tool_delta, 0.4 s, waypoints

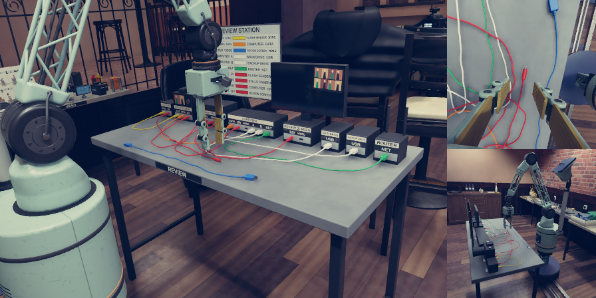R -67 391 1121, -1 100 2, -68 1 -73, 56. Base. Camera 466, -3 36 93, 100 8 0

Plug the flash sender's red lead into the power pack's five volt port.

R516505501499503504500 B500500500
